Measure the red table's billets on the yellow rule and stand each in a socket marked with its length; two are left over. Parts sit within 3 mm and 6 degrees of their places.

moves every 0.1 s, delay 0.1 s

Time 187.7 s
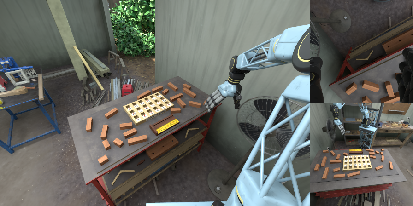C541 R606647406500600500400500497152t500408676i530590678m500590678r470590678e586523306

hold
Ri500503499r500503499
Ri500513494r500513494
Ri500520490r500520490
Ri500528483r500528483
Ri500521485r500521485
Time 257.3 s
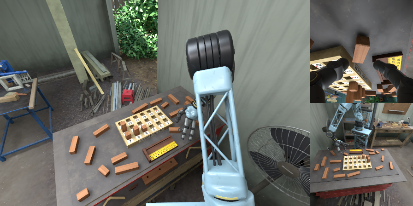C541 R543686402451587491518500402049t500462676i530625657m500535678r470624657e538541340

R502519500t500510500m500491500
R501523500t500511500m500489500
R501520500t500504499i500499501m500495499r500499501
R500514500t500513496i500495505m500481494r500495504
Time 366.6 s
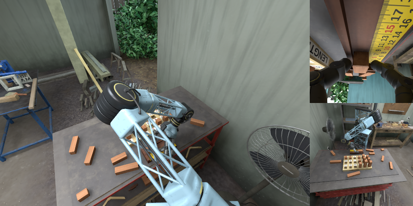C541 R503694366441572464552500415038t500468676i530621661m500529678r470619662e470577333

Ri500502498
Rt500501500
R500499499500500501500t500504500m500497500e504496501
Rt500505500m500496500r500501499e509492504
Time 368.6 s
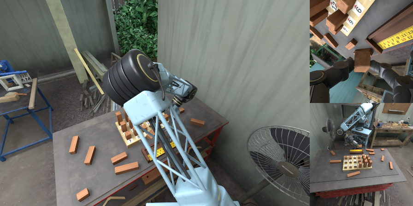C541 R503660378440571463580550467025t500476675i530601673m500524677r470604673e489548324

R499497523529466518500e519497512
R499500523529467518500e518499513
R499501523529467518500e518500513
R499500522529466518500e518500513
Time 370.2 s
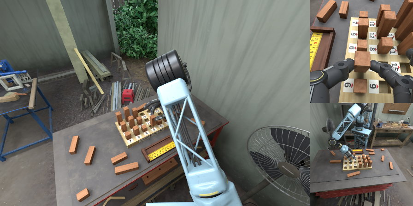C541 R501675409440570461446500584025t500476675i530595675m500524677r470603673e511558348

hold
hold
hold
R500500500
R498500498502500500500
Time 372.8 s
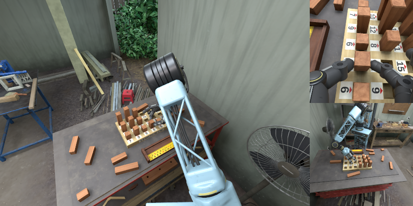C541 R499685408439571466448496585030t500473675i530595675m500527678r470604673e510560349

R500490500t500489500i500514493m500509500r500509494
R499476499t500489501i500522487m500509501r500512492
R498457497501500499500t500493501i500519488m500505501r500516488e500474478
R493448491502500496500i500513491r500511492e495465465
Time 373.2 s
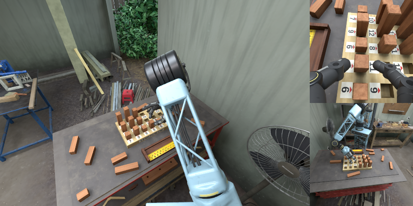C541 R499678408438571466448496585048t500464675i530612667m500535678r470612667e510557347

R485454481504500491500i500508494r500509492e487460453
R477465473506500488500i500506495r500506495e483460444
R473477469508500486500e488459440
R471488466508500484500e499460442
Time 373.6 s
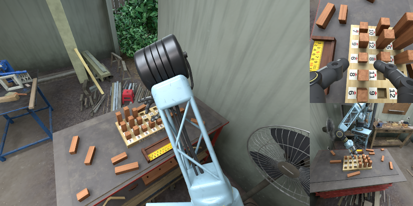C541 R492661400448581472448496585050t500463676i530623658m500536678r470624658e507542329

R470496465509500482500i500501499e507463445
R468499463510500481500e511467446
R465498460511500480500e511472447
R464499458511501480500e508477452
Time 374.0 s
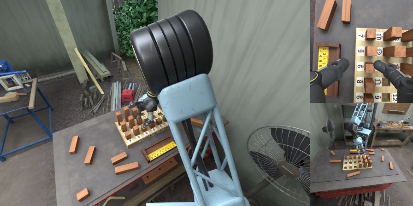C541 R480659385470594484448498585050t500463676i530624657m500536678r470625657e508527306

R464502460511501481500e502485461
R466506462510500481500e495492469
R467510463510500481500e487498476
R468520463510500482500e478504484
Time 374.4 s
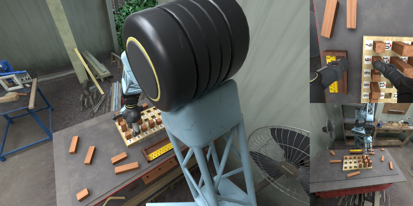C541 R467661369496600499449499586050t500463676i530624657m500536678r470625657e510520290

R468530463510501482500e468511491
R469538464509501482500e459518495
R471543469509501484500e449525494
R477545474507500488500e446528491
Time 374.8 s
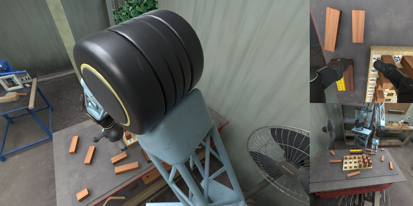C541 R454673355521597512449500586050t500463676i530624657m500536678r470625657e498524285

R487534485504500493500e462522493
R496519494
hold
hold
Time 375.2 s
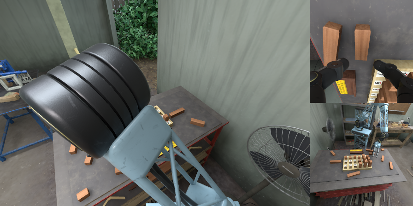C541 R450686349530594517449500586050t500463676i530624657m500536678r470625657e482532282

R500500500
R501500500500500500500
R501501501t500502500m500497500
R500505500t500506500m500494500
R501511500t500509500m500491500
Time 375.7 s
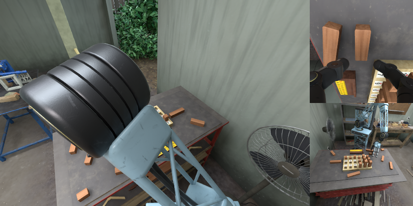C541 R450686349530594517449500586049t500463676i530624657m500535678r470625657e482533283

R501519500t500511500m500489500
R501524500t500504499i500500501m500493498
R500521500t500514495i500496504m500479492r500497503
R500514500t500502500i500501500m500498500r500500499
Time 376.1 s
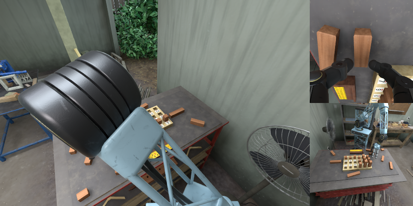C541 R450693349530594517449500586029t500472676i530625657m500524678r470625657e477536284

R500507500t500503500i500500499m500496500r500500499
R500507500t500503500i500499500r500499501
Rt500505499i500498502m500491498r500497503
Rt500507498i500499500m500491497r500495504
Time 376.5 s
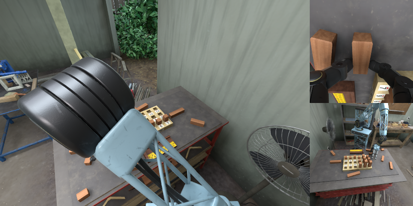C541 R450697349530594517449500586028t500472676i530621661m500523678r470623658e475538285

Rt500508498i500501499m500489497r500495504
Ri500499500m500488496r500494504
R500498500t500509497i500493505m500487496r500493505
R500491500t500510497i500492506m500486495r500492505
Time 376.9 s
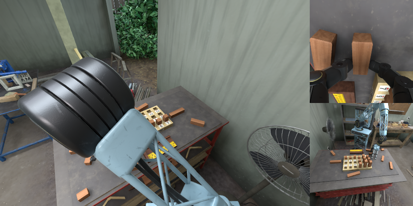C541 R450697349530594517449500586027t500473676i530619662m500523678r470617663e475538285

R502480500501503501500t500511497i500492506m500485495r500493505
R508460501502513505500i500492505m500483494r500494504
R516449503504526510500t500512496i500492505r500494504
R524455506505541514500i500493504m500481493r500493504
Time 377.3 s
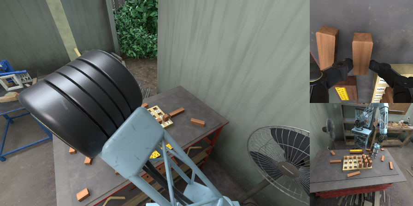C541 R451689349528594517456497590027t500473676i530610668m500523678r470609669e481533283

R529472507505551516500t500513496i500494503m500480493
R531488509503556516500t500514496i500497502m500479492
R532496509501558516500t500515495i500499500m500478491r500500501
R531499508499558514500i500502499m500476491r500502499
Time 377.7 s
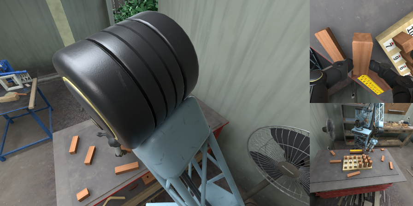C541 R462675352516598508523488597026t500473676i530602673m500523678r470602672e497523281

R531500508497558513500t500516494m500475490
R531500508495558511500i500503499m500474489r500502499e514496509
R532500508492558510500t500517494m500473489e511497510
R531500508489558508500t500518493m500472488
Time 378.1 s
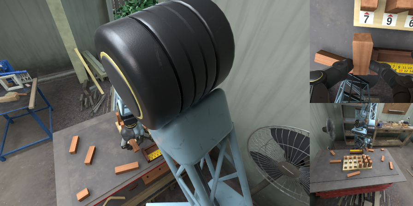C541 R474675355499600498589501547026t500474675i530604671m500523678r470604672e504520284

R532500509487558507500
R532500508485557505500t500519493i500499500m500470487r500499500
R531502508484555504500t500520493m500469486
R528509507483550503500t500520492i500498501m500468485r500498501
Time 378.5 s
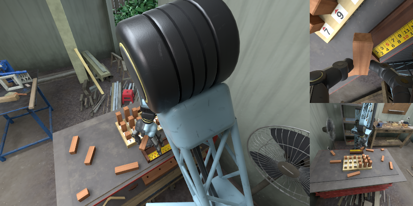C541 R487676358483598488593512464026t500474675i530605671m500523678r470605671e507521291

R524519506484542502500t500521492i500497501m500467485r500497501
R515533504489527501500t500522492i500497502m500466484r500497502e481523535
R507541502495512500500t500523491i500497501m500465483r500497502
R502534501498503499500
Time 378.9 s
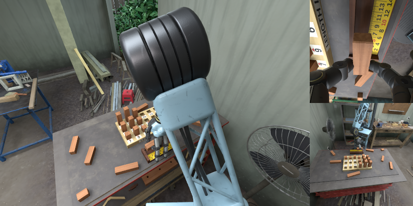C541 R496683361471594482555501417026t500474675i530602673m500523677r470602673e504527303

R501520500t500524491i500498501m500463482r500497501
R501507500t500524490i500498501m500462481
Rt500525490i500497502m500461480r500497501
Rt500520493i500496502m500468486r500497502
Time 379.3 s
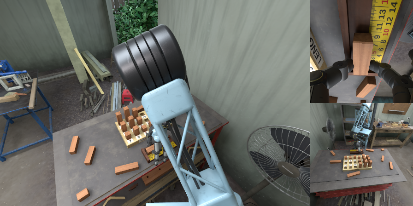C541 R496693361471594480553499415025t500474675i530600674m500523677r470599674e499533311

Rt500514495i500493503m500476490r500494503
R499500500t500508497i500496502m500485495r500496502
R495500500t500503499i500501499m500495499r500501499
R491501501501500501500t500501500i500504498m500499500r500504498
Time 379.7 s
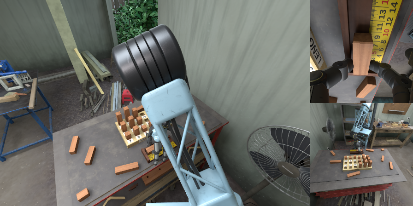C541 R496693361471594481553499415026t500474675i530594677m500523678r470594677e499533310

Rt500501500i500504498m500501500
R498500500t500500499
Rt500499500
R501500500499500501500t500497499m500502499
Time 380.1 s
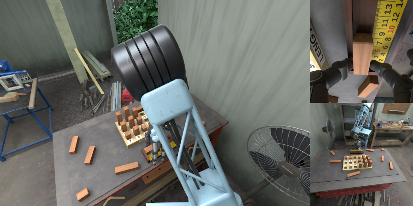C541 R494693361470594481553500415030t500472676i530597675m500525678r470597675e499533310

R505500503497500504500t500496500m500503499
R511501506495500508500t500496500m500503500e508510524
R519502511491500515500t500498500i500510495m500503500r500510494e507522541
R523502514488501520500i500518489r500517490e505536555
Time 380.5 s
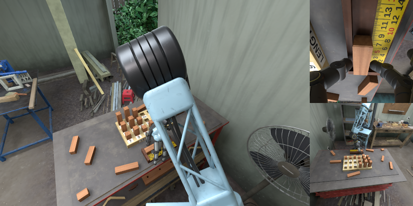C541 R496693362465591478553499415036t500469675i530598675m500528677r470598675e500535315

R524503515488501521500i500519488r500516490e511538557
R519502511491500517500t500500501i500516489r500514491e520528546
R512501506495500511500m500501501r500511492
R506500503498500505500i500506495r500508493
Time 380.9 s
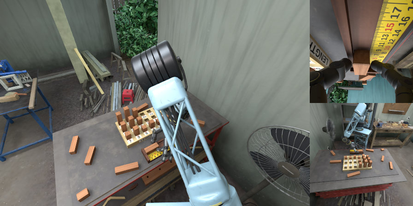C541 R504694367444575465552500415038t500468675i530618662m500529677r470616664e505548335

Rr500505496
Ri500502498
hold
R500500499499500501500t500504500m500496500
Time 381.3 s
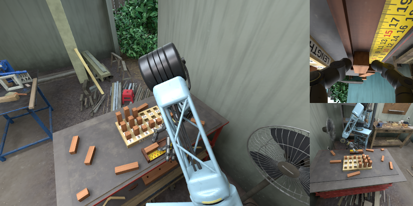C541 R505694368441572464552501415039t500468676i530624658m500531678r470625657e507549338

R499500499t500506500m500494500
R499500499499500501500m500494500
Rt500506500m500494500
Rt500505498m500492497
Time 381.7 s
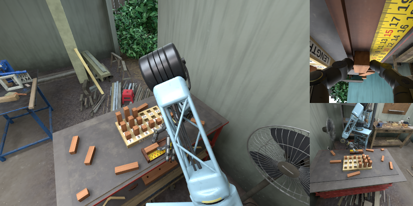C541 R505694368440571463552500415030t500473676i530624657m500526679r470625657e508550339

Rt500516494i500494505m500475490r500497503
Rt500525489i500493506m500462481r500493506
Rt500525489i500492506r500492506
R500497500t500525489i500492506m500462481r500492506
R501492501t500526489i500492506m500460480r500492506
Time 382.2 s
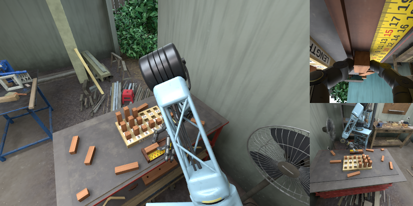C541 R505694368440571463552500415025t500475675i530618663m500524678r470618662e508550339

R502478505503496502500i500492505m500459480r500492505
R502458512508489506500t500526489i500492505m500459479r500492505
R502441521516480510500i500492505r500492505
R501433530525471515500i500492505r500492505e524469474
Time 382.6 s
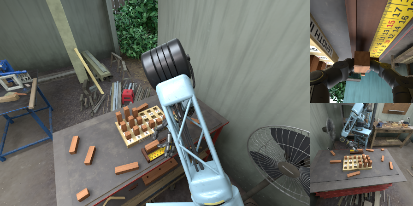C541 R505685370440571463558506419025t500475675i530608669m500524678r470608669e511544334

R500436536531464519500i500492505r500492505e524476481
R499448539533461521500e522487493
R499464539532461520500
R499482537530464519500
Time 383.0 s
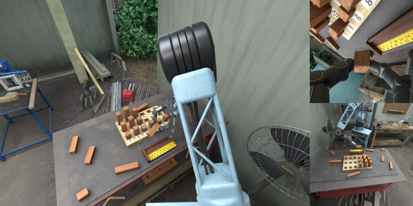C541 R505660384440571463580548464025t500475675i530599675m500524678r470600674e520534327

R499495535529465519500
R500500534528466519500
R500500534529466519500
R499500534529467518500
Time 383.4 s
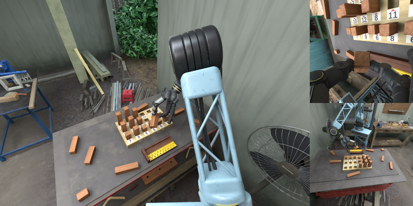C541 R505655399441571462565570529025t500475675i530598676m500524678r470599675e527537333

R499500534529467518500e512516521
R499501535529466519500e512518522
R500501535530465519500e514519523
R501504536530466519500e516520523
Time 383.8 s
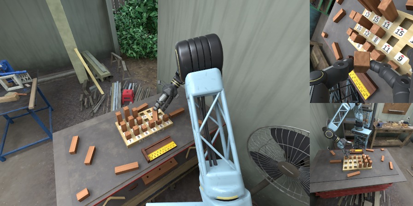C541 R504655413440571462519559579025t500475675i530598676m500524678r470599675e532544342

R500511535529466518500
R499520533527468517500
R499532527523473515500
R500539520518480512500
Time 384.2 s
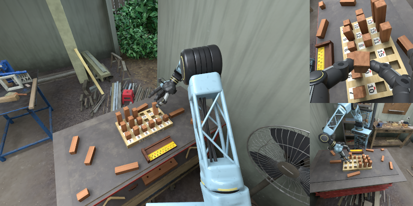C541 R504659427441571461465521591025t500475675i530598676m500524678r470599675e539554353

R500533511510489507500
R500520504
R500508500501500500500
hold
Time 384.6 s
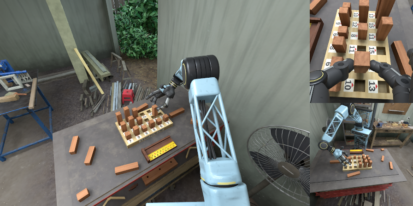C541 R504672433440570461446501584025t500475675i530598676m500524678r470599675e542564360

hold
hold
hold
hold
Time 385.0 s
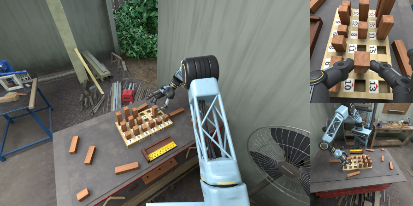C541 R504673433440570461446501584025t500475675i530598676m500524678r470599675e542564360

R496500496502501500500
R493500494504502501500
R493501494
R498504498e496500499
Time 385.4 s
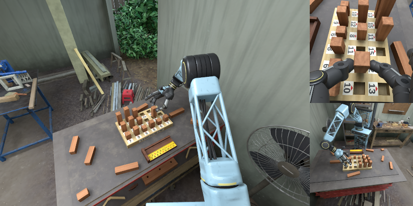C541 R502673432439571465448497585025t500475675i530598676m500524678r470599675e541562359

R500506500
R500505500
R501505500
R501507500
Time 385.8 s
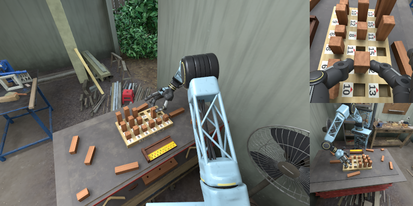C541 R502675431439571465448497585025t500475675i530598676m500524678r470599675e540562359

R500508500
R500508500
hold
R500502500
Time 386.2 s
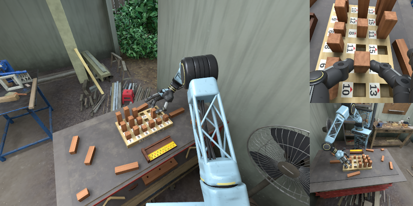C541 R502678431439571465448497585025t500475675i530598676m500524678r470599675e540563360

hold
hold
R501506500t500520492m500468486
R501512500t500507498m500488497
R500510500t500499500m500500501
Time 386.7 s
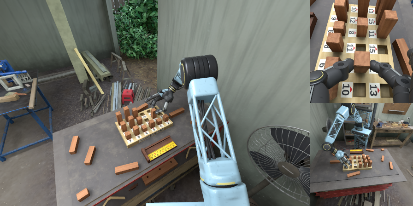C541 R502679431439571465448497585025t500475675i530598676m500524678r470599675e540564360

Rm500501500
Rt500499500
R500499500m500500499
R500493500t500497499m500502499
